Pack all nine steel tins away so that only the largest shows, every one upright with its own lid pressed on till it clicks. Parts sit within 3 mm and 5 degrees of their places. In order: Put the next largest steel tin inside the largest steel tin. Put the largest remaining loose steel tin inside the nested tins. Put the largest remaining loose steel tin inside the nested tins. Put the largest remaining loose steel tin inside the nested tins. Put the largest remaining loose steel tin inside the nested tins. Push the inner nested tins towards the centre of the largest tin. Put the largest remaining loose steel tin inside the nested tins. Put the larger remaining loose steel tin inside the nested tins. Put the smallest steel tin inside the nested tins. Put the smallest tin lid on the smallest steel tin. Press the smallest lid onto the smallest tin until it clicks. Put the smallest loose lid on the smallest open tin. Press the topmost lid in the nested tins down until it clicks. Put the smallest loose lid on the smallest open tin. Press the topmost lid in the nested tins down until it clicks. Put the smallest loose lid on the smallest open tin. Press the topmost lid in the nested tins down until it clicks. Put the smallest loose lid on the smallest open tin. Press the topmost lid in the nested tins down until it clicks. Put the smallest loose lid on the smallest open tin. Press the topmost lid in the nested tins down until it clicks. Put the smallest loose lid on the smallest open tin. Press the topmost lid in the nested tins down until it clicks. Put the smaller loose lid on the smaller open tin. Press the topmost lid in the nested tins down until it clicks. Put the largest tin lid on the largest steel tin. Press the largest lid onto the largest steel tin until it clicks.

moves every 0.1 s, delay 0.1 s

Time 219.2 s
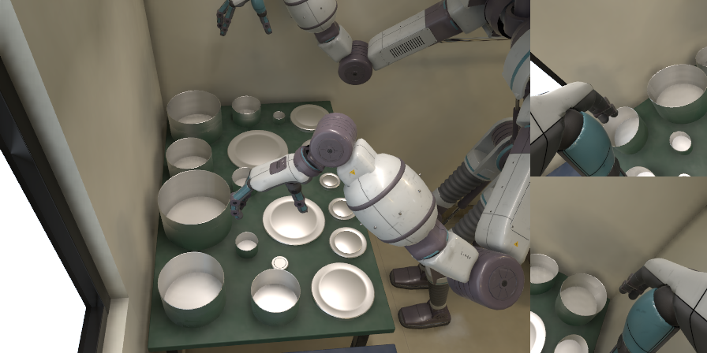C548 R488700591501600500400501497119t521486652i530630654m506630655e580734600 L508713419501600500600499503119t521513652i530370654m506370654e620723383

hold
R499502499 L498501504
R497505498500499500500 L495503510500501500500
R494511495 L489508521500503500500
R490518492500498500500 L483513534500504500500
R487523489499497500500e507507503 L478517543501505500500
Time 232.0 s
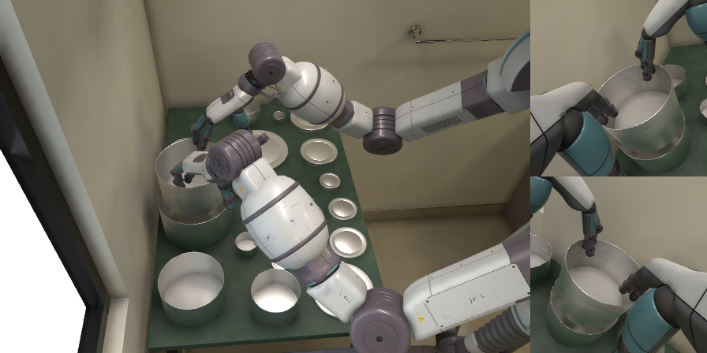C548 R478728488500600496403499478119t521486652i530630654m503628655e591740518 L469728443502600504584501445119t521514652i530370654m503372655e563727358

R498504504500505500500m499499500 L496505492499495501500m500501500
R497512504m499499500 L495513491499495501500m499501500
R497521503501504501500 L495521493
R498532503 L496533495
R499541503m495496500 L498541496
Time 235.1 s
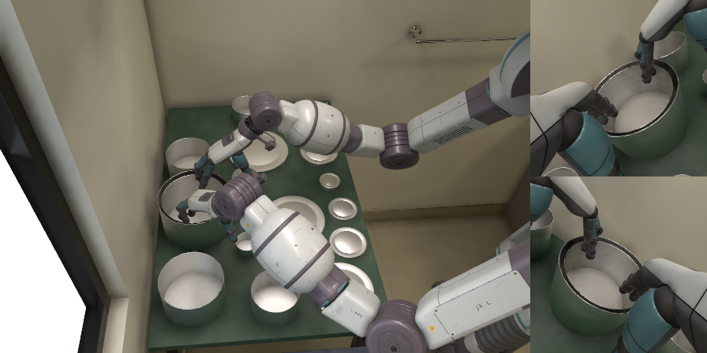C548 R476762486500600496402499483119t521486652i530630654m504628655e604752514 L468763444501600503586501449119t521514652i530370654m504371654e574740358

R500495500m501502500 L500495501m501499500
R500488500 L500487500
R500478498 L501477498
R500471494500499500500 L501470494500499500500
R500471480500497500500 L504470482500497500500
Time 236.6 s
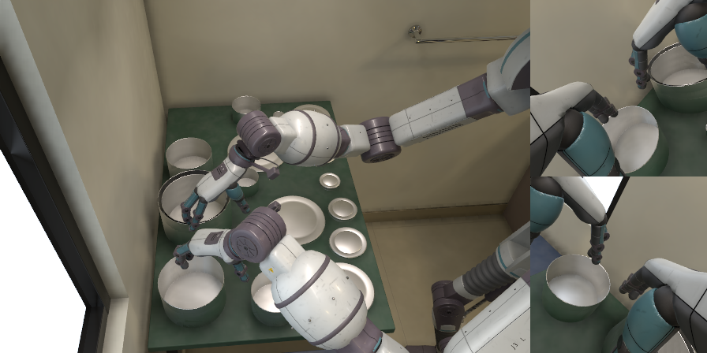C548 R476745435500600497408499462119t521486652i530630654m505630655e585739507 L477745397500600504595501470119t521514652i530370654m506370654e585739328

R500520471499496500500e492490505 L504521473500496499500
R499523488e500498505 L502523488500498499500
R499522497 L501522497
R500514500 L500514500
R500506500
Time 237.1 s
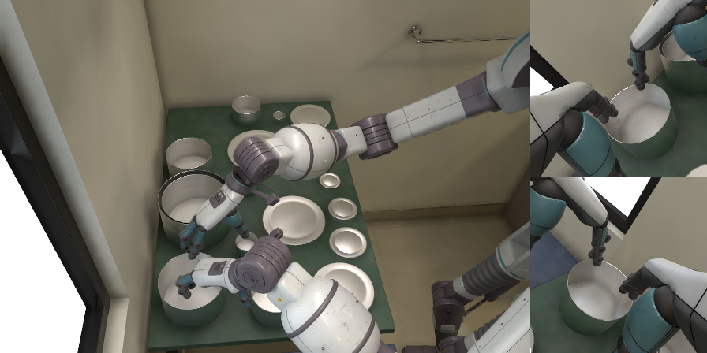C548 R476755424501600497409499458119t521486652i530630654m505630655e582736507 L479755387500600504597501475119t521514652i530370654m506370654e593741321

hold
hold
hold
hold
R501503501 L500502501
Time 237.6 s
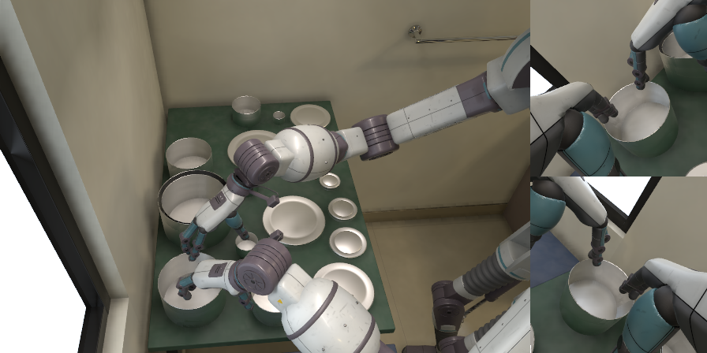C548 R476755424500600496409499458119t521486652i530630654m505630655e583737507 L479756387500600503597501475119t521514652i530370654m506370654e594742321

R501506501 L501506500
R502513501 L502513500
R501517501 L502517500
R501521501 L501520500
R500519501 L500520500
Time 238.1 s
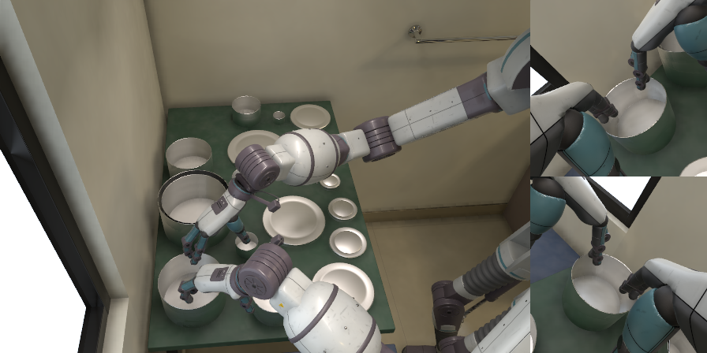C548 R477761425501600496409499458119t521486652i530630654m505630655e585738507 L479761387500600503597501475119t521514652i530370654m506370654e596743321

R500515501 L500516500
R500510501 L500510500
R499504504 L500504496
R499501507 L501501493
R499500509 L501500490
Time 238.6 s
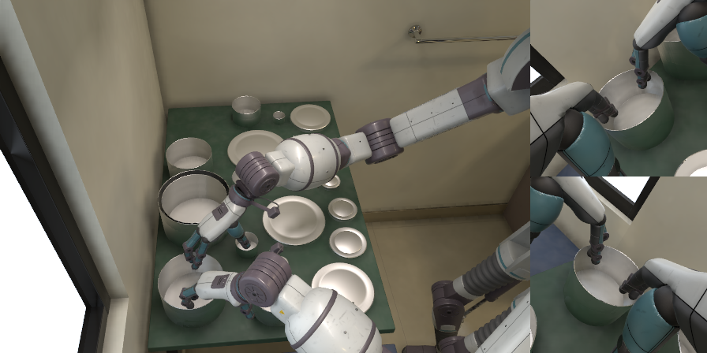C548 R477766426500600496409499458119t521486652i530630654m505630655e587740507 L479767386500600503597501475119t521514652i530370654m506370654e598745322

R500500508 L501500491
R500500507
Rm497497500
Rm496496500 Lm496503501
Rm496495500 Lm496504501
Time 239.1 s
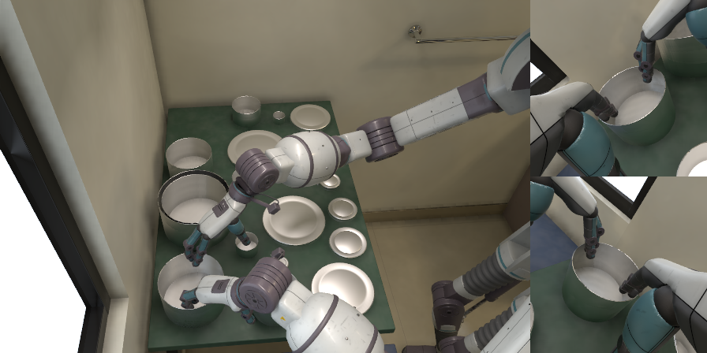C548 R477767428501600496410499456119t521486652i530630654m509633654e588740509 L480767384500600504596501473119t521514652i530370654m509367654e599745319

R499499503m495495501 L500499497m495505501
R499495503m495494501 L500495497
R499489503m494494501 L500490497m494506501
R500479506m494494501 L499479499500498501500
R501471510m494494501 L499471503500499501500m493506500
R502462515501504500500m494494501 L499461508500500500500m493506500
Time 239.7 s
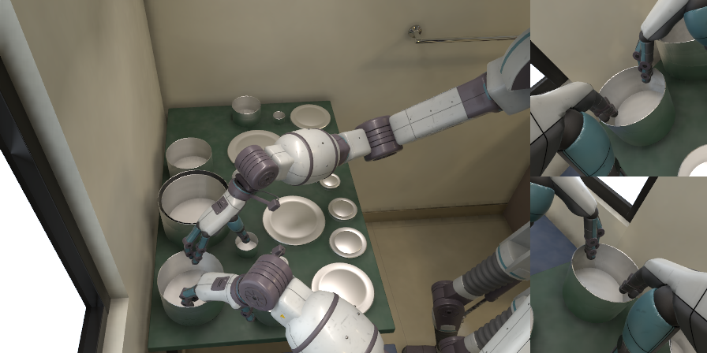C548 R477763428501600496410499456119t521486652i530630654m508632654e586739509 L480763384500600504596501472119t521514652i530370654m508368655e598744319

R503456519501506500500m493493501 L499455512499500500500m493506500
R503452523500507500500 L498452515499501500500m493506500
R504453524500507500500 L498453516499501500500
R503459523500506500500 L498458514500500500500m493506501
R503465519501506500500 L499465510500499500500
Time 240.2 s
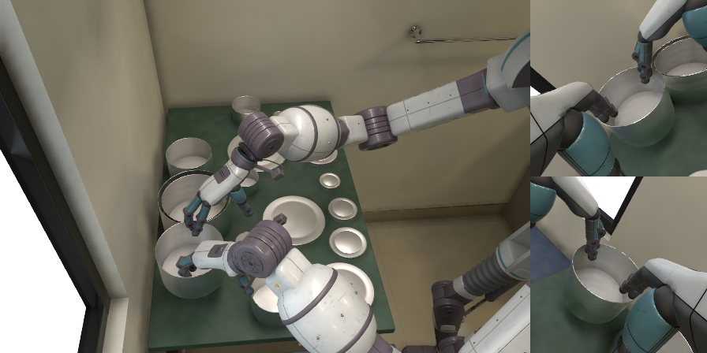C548 R479741435500600496409498460119t521486652i530630654m507631655e583733514 L479742392500600504594501466119t521514652i530370654m507369654e587737322

R502477514 L499475505
R501484510501505500500m493493500e496493507 L499484501500498500500
R499492508 L499492499
hold
R499499505
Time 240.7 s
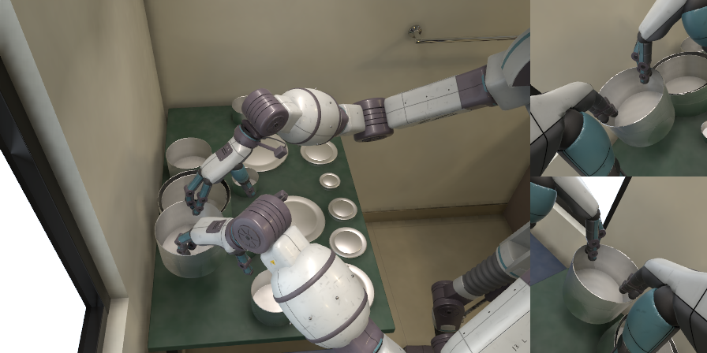C548 R480730440500600496407498462119t521486652i530630654m506631654e580729518 L479731397500600504593501463119t521514652i530370654m506369654e581734325

hold
hold
B500499500
B501496500
B502490500
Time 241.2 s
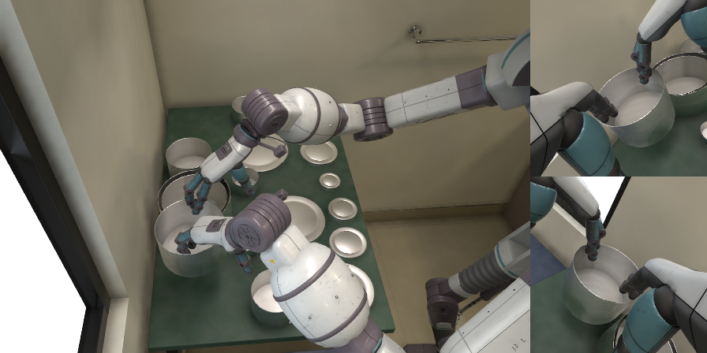C548 R480730440500600496407499462119t521486652i530630654m506630654e580729518 L479731397500600504593501463119t521514652i530370654m506369654e581733326

B503484500
Lm493507500 B504478500
B505474500
B506469500
B507466500
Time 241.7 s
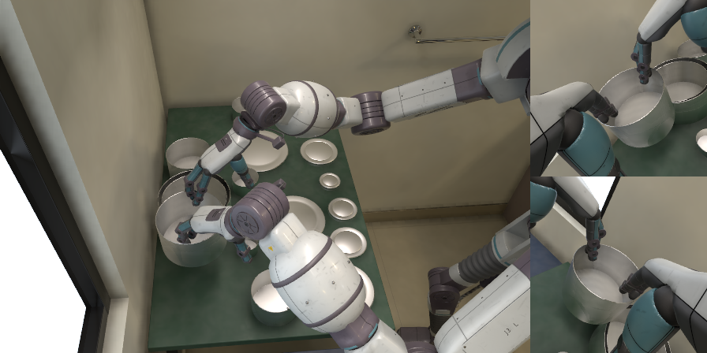C548 R479730449500600496407499462119t521486652i530630654m506630654e579729526 L478731406500600504593501463119t521514652i530370654m506370654e580733334

Rm494493501 Lm494506501 B507464500
L498499496 B507463499
B507462499
B508462500
B507464500
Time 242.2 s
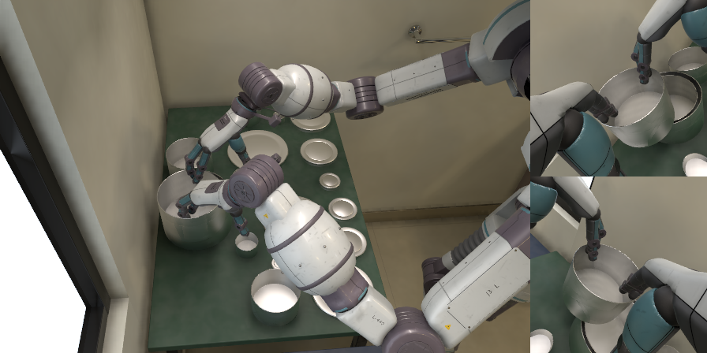C548 R477730468500600496407499462119t521486652i530630654m506630654e577729545 L476731425501600504593501463119t521514652i530370654m506370655e578733353

B507466500
B506470500
B505474500
B504479500
B503484500
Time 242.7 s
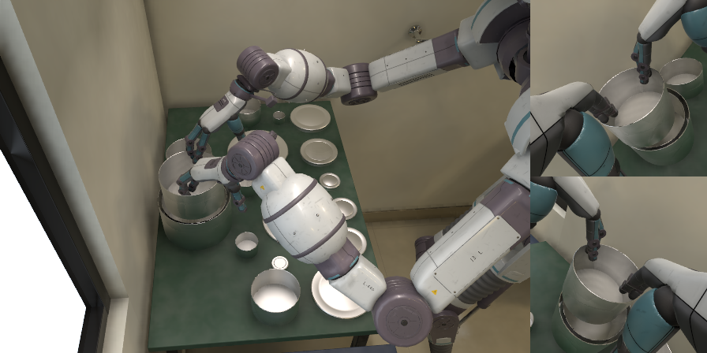C548 R475730485500600496407499462119t521486652i530630654m506630654e576729562 L474731442501600504593501463119t521514652i530370654m506370655e576733370

Rm493493501 B502491500
hold
hold
R500500498500500500500 L500500498500500500500
Rm494493500
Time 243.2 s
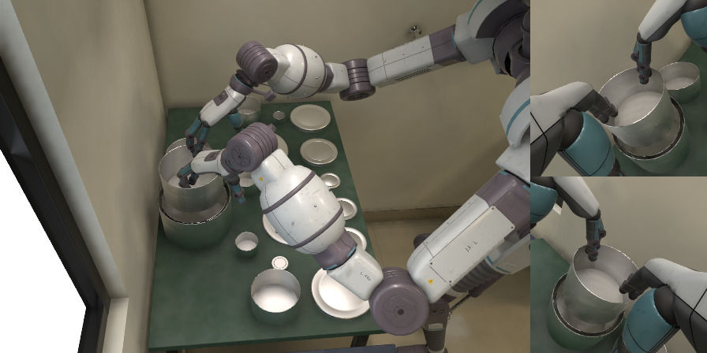C548 R474730489500600496407499462119t521486652i530630654m506630655e575729567 L473731447501600504593501463119t521514652i530370654m506370655e575733374

Lm496505500
R500499504
Rm497498500 Lm498503500
Rm498498500 Lm498502500
Rm499499500 Lm499502500
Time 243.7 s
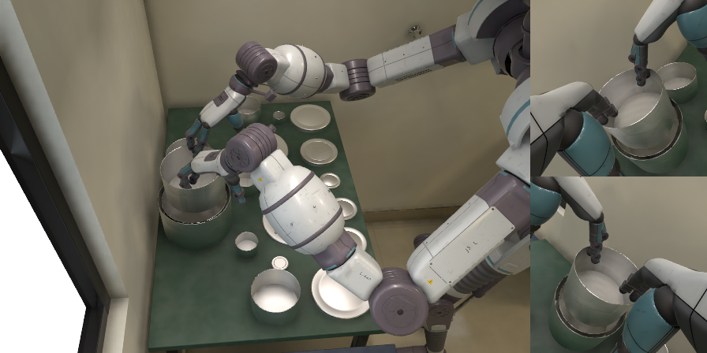C548 R474730489500600496408499460119t521486652i530630654m503627655e575729566 L473731447501600504592501461119t521514652i530370654m503372655e575733375

Rm499499500 Lm499501500
R499502504501503500500m499499500 L499501496500497501500
R498505507501505500500m500499500 L497504495499495501500
R498513507m499499500 L497512495499495501500m498501500
R498521506 L497520497
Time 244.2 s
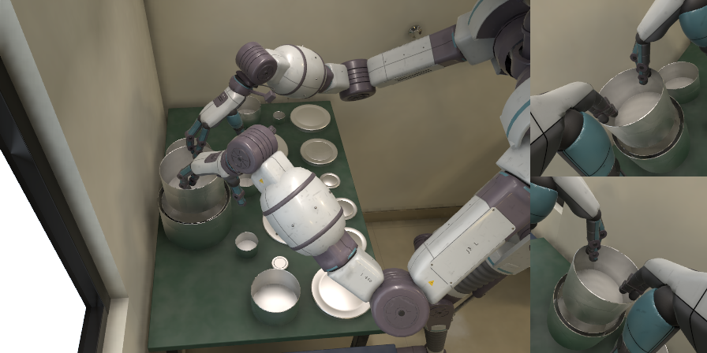C548 R474731489500600496407499462119t521486652i530630654m506630654e575729566 L473732446500600504593501463119t521514652i530370654m506370654e576734374

R499532505 L498531497500497500500
R499540504 L498539497
R499545504 L499544497m495505501
R499546504m495495501 L500546497
R500541504m495494501 L500540497
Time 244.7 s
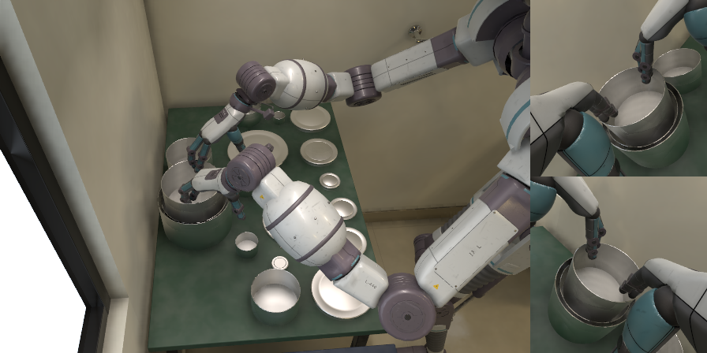C548 R474747490501600496407499463119t521486652i530630654m507632654e581736567 L472748447501600504593501464119t521514652i530370654m507368654e581739375

R500535504 L499534497m494505500
R500524504500503501500 L499524496
R500516503m494494501 L499515496m494505500
R499508502 L499508497
R498503500 L498503499m494505501
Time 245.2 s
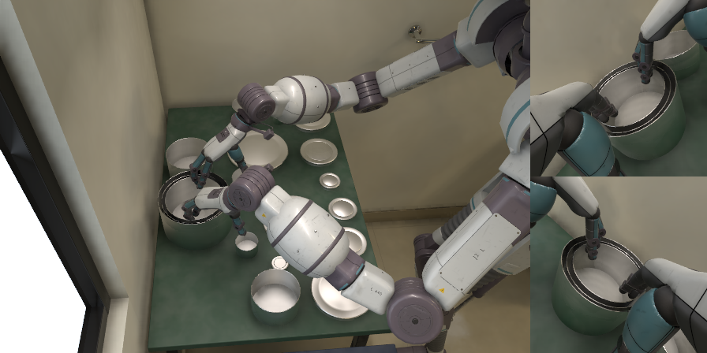C548 R474763490500600496407499463119t521486652i530630654m507631654e586741566 L473763447501600504593501464119t521514652i530370654m507369654e587744375

R498500500m494494500 L498500500
hold
Rm496495500
hold
Rm497497500 Lm497503500
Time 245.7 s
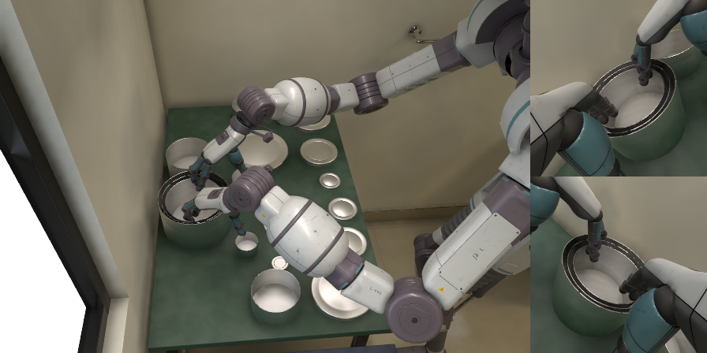C548 R473764489500600496407499463119t521486652i530630654m504629655e586741565 L472764448500600504593501464119t521514652i530370654m505371655e587744376

hold
R500500503 L500500497
R501501502
Rm498497501 L501500497
R501500501 L500500498m497502500
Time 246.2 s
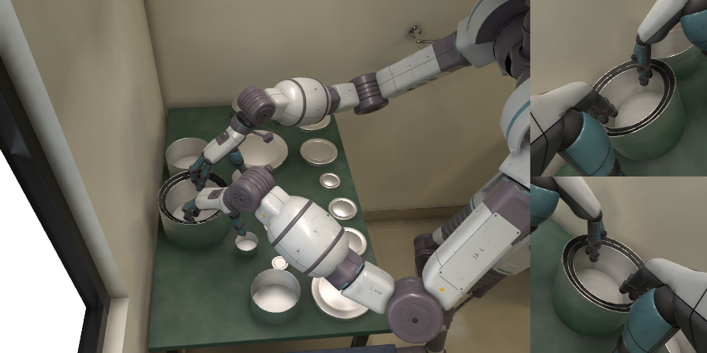C548 R473764489500600496407499463119t521486652i530630654m505629654e586741565 L472764448500600504593501464119t521514652i530370654m505371655e587745376

R500499499m498498501 L500500500
R500500497 L499499503m498502500
R499500494m498498500 L499499505
R500500495 L500499505m499501500
R500499497m501500499 Lm500499500
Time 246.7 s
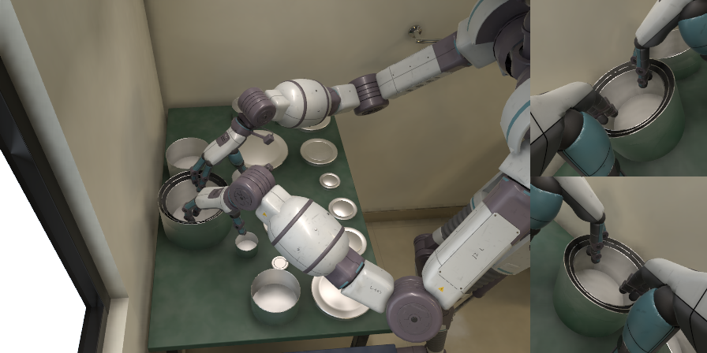C548 R473764488500600496407499464119t521486652i530630654m503628655e586742564 L472764449500600504594501465119t521514652i530370654m503372655e587745377

Rm502502499 L500500501m502498500
Rm502503500 Lm503498500
hold
Rm501501500 Lm501499500
hold
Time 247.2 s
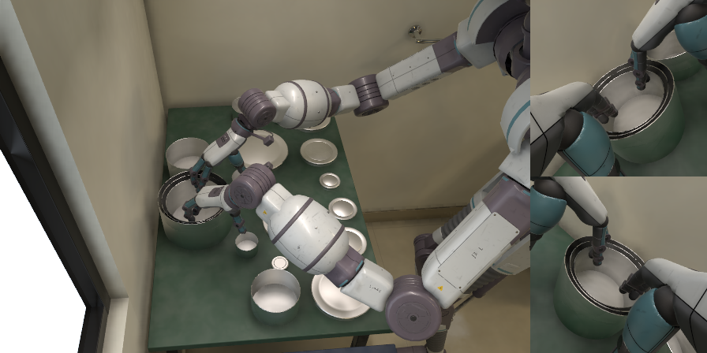C548 R473764487500600496406499465119t521486652i530630654m506630655e586742564 L472764449500600504594501466119t521514652i530370654m506370655e587745377

L500500501
R500500500
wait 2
R500494500 L500493500
R500486500 L500485500
R500474501 L500474500
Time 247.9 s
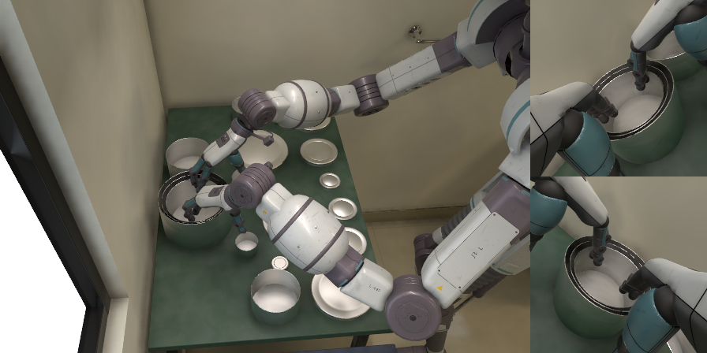C548 R474764487500600496406499465119t521486652i530630654m506630655e586742564 L472764450500600504594501466119t521514652i530370654m506370655e586745378

R500468503 L500468503
R497469513500501500500 L497468515
R495475525500502500500e494487516 L494475528500501500500
R493484538500502499500 L491485542500502500500
R491489545500502499500 L488489550500503500500
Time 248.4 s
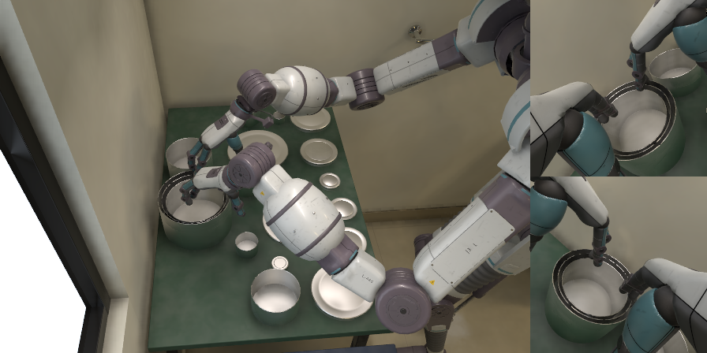C548 R473750492499600497406498466119t521486652i530630654m506630655e582737567 L471750455500600504594502466119t521514652i530370654m506370655e579741381

R490493548500503500500 L488492554500503500500
R490495548500503500500 L488495553500503500500
R491499548500503500500 L489498553
R491500548 L489501552500502501500
R492506546500502500500 L489505552500503501500e485490534
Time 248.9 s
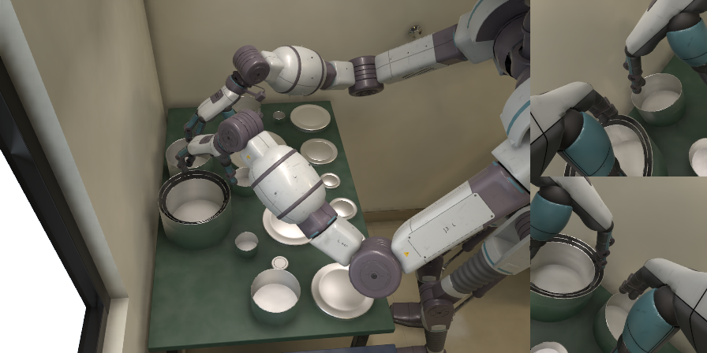C548 R468746515500600497404499470119t521486652i530630654m506630655e585732579 L465747481501600504592501461119t521514652i530370654m506370655e568738401

R492510543500503500500 L489511548e483484522
R494518532 L492517535e488488512
R496523519 L495524519500501500500
R499524507 L498524507501501500500
R499517501 L499517501
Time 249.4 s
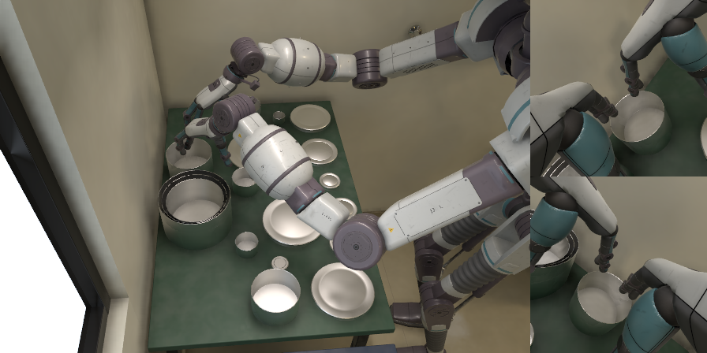C548 R464753534500600496404499474119t521486652i530630654m506630655e589732585 L460754502501600503591500458119t521514652i530370654m506370655e561733412

R500509499 L500509500
hold
hold
hold
hold
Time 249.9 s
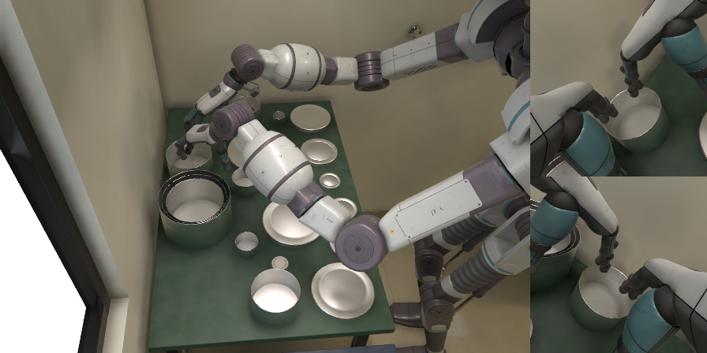C548 R464758534500600497404499474119t521486652i530630654m506630655e590733585 L460758503500600504591501458119t521514652i530370654m506370655e563734413

R500500500
R500501501 L500501500
R500504501 L500504500
R500509502 L500510501
R500515502 L499516501
R500519502 L499520501
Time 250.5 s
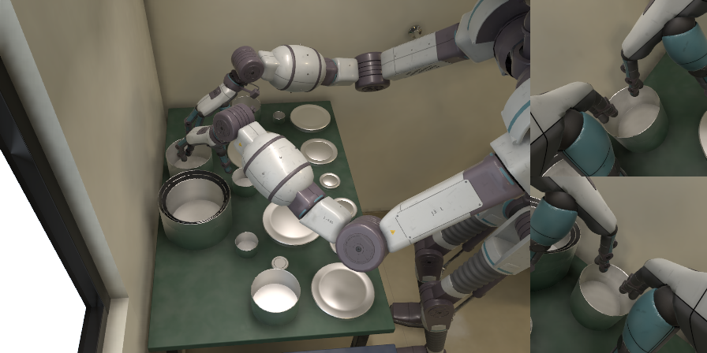C548 R464760535500600497404499474119t521486652i530630654m506630655e591734585 L460761503501600504591501458119t521514652i530370654m506370655e563735413

R500521501 L499521500
R500517500 L500518500
R500512500 L500512500
R500506501 L500506499
R501503505 L500503495
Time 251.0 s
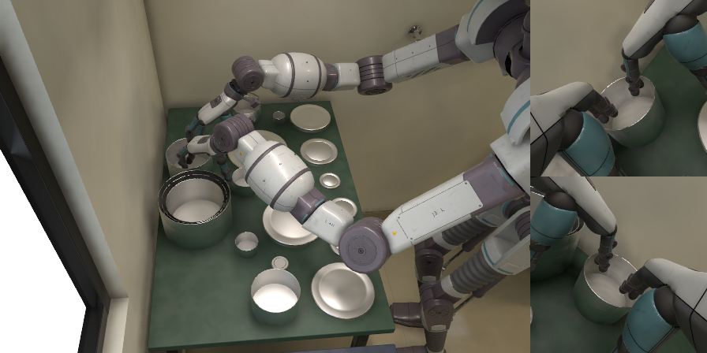C548 R464769535500600497404499474119t521486652i530630654m506630655e593736584 L460769503500600504591501458119t521514652i530370654m506370655e566738413

R501501508 L500502491
R501500510 L499500490
R501500508 L499500492
hold
R500500504m496497500 Lm496503500
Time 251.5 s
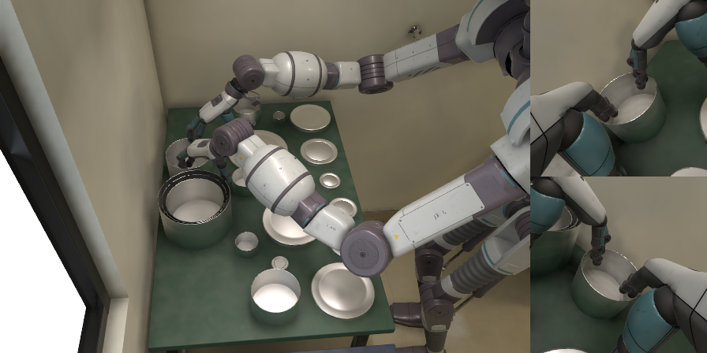C548 R464769538500600496404499472119t521486652i530630654m509633654e594736585 L460770500501600504590501457119t521514652i530370654m509367654e566738411

hold
Rm495496501 Lm495504500
R500497503m495495501 L499497497m495505501
R500493503 L499493496m494505501
R501485503500503500500m494494501 L499484496
R503476502500504500500 L499475495499499501500m494505501
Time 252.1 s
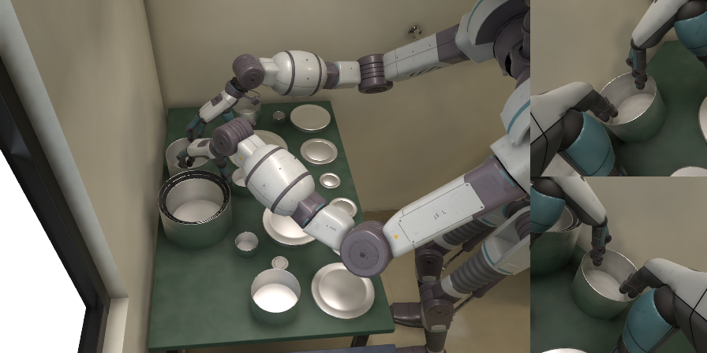C548 R464768538500600496404499472119t521486652i530630654m508633654e594736586 L460769500501600504590501456119t521514652i530370654m508368654e566738411

R506466501501506500500m494494501 L500465494499501501500
R511457500501508500500m494494501 L502458492500503500500m494506500
R514452498500510500500m494493501 L503453491500505500500
R515450497500511500500 L503451491500505500500e486481489
R514455498501510500500m494493500 L503455491499505500500m494505501
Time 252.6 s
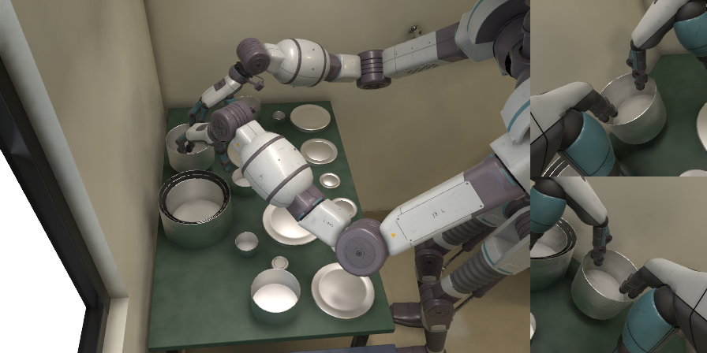C548 R468751536499600496402499478119t521486652i530630654m507632655e593733588 L461751499500600504586502450119t521514652i530370654m507369654e562732408

R512461499501509500500m494493500 L501460492499504500500
R509471500500508500500 L500471493500502500500m493506501
R506480501500507499500e495493503 L499480494500500500500
R504489503m494494501 L499489495
R502494504 L498494495
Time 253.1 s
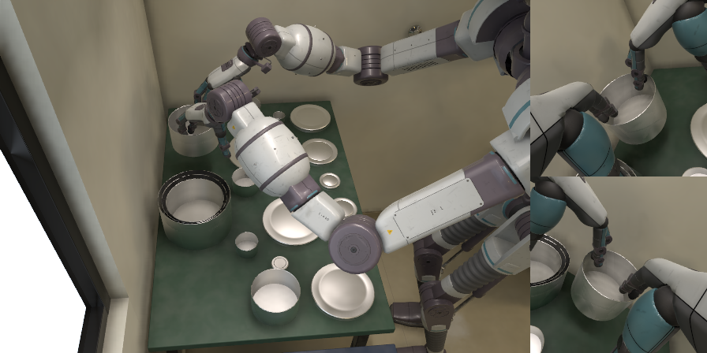C548 R474734534499600496401498488119t521486652i530630654m507630654e590730589 L463734497501600504580502441119t521514652i530370654m506369654e557725405

Rm493494501
hold
Rm493493500 Lm494507500
hold
Rm494492500 B500502500
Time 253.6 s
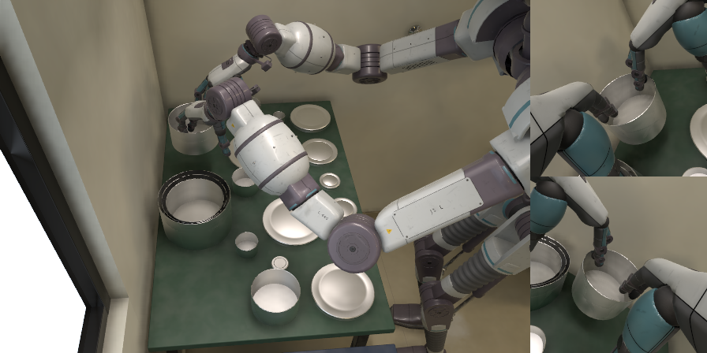C548 R474732533500600496401499488119t521486652i530630654m506631654e589729589 L463733497501600504580502440119t521514652i530370654m506369654e556725405

B499506500
Lm493506501 B497513500
B496519500
Rm493493501 B496524501
B495528501
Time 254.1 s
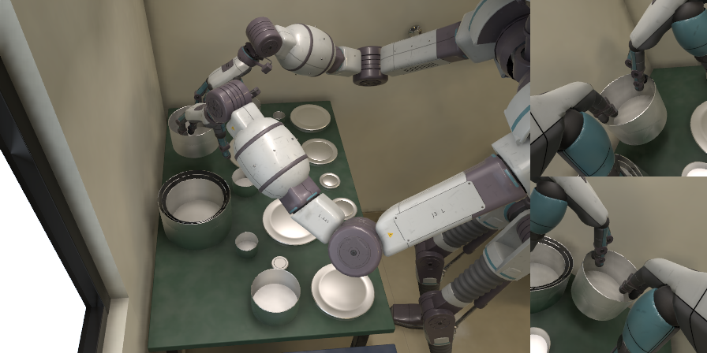C548 R475733530500600496401499488119t521486652i530630654m506630654e590729585 L463733493501600504580502440119t521514652i530370654m506370654e557725401

B494532501
B493535500
Rm494493501 B493537500
B493539500
B493539501
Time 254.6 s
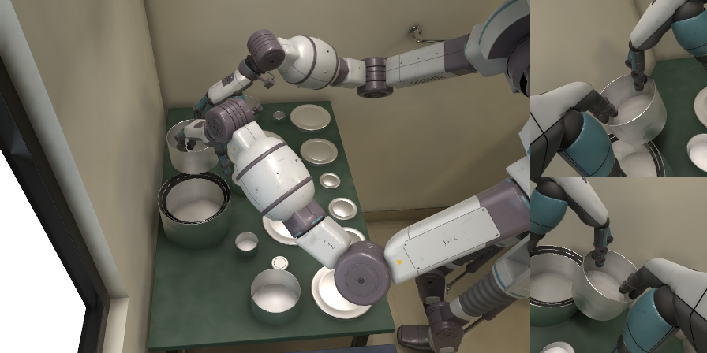C548 R476732512500600496401499488119t521486652i530630654m506631654e591729568 L465733476501600504580502440119t521514652i530370654m506370655e559725384

B493538501
B493536501
Rm494492501 B493534501
B494530500
B495526500
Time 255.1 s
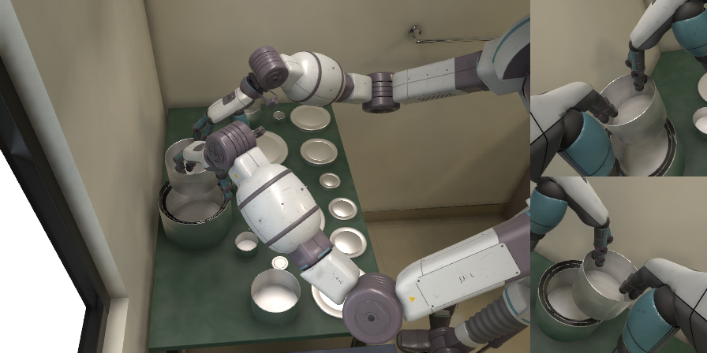C548 R478732492500600496401499488119t521486652i530630654m506631654e593729548 L467733456501600504580502440119t521514652i530370654m506370655e561725364

B496522500
B497517501
B498511500
B499505500
hold
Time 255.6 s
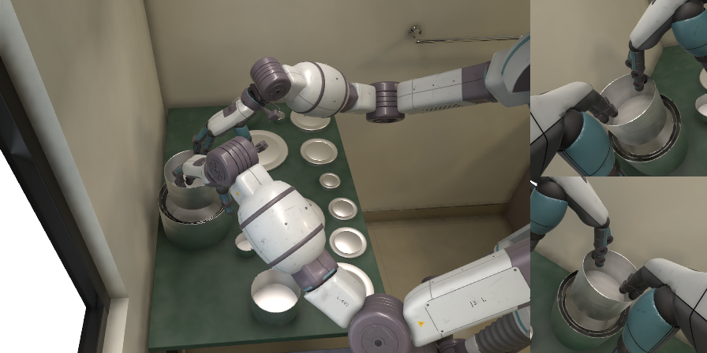C548 R479732481500600496401499488119t521486652i530630654m506630655e594729538 L468733445501600504580502440119t521514652i530370654m506370655e562725354

hold
hold
hold
R500499504 Lm493506500
Rm495493500
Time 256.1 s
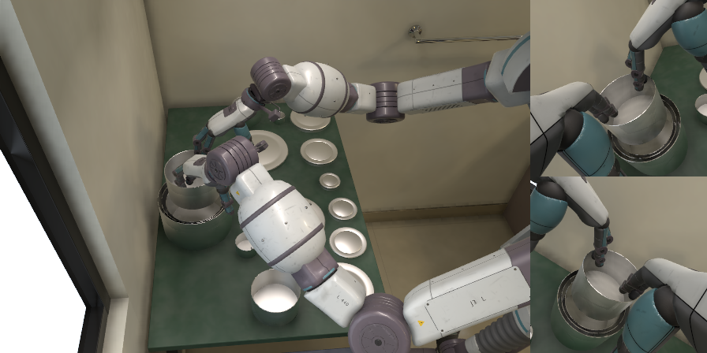C548 R479732481500600496401499488119t521486652i530630654m506630655e594729538 L468733445501600504580502440119t521514652i530370654m506370655e562725354

hold
hold
R500500500500500500500 L500500500500500500500
hold
Lm496505500
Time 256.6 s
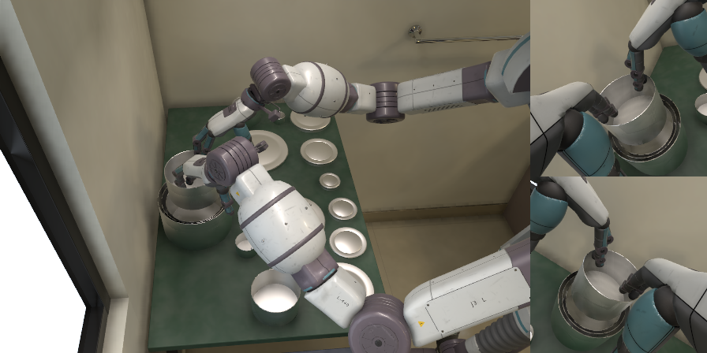C548 R479732481500600496401499486119t521486652i530630654m505629654e594729537 L468733445501600504579502439119t521514652i530370654m504371654e562725354

Lm497503500
Rm497497501 Lm497502500
Lm498501501
R500500504m498498501 L499501498
R499503508501504501500 L497504498499496500500m499501500
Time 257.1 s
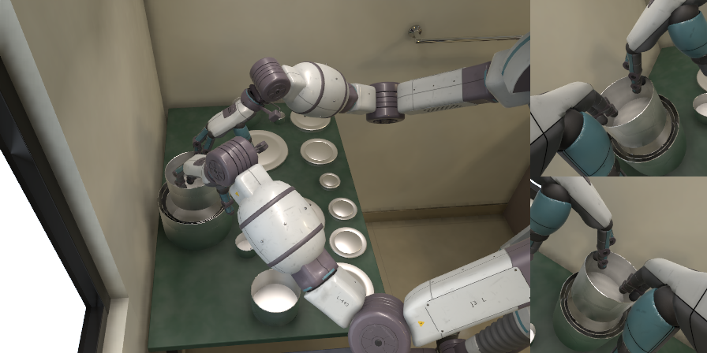C548 R479732480500600496401499486119t521486652i530630654m504628655e594729537 L468733445501600504579502439119t521514652i530370654m502372654e562725354

R498509511501505501500m499498500 L495509498499495500500m500502500
R498517509 L495517498
R498526507m497497500 L496526497
R499536504 L497536496
R500542504 L498542496
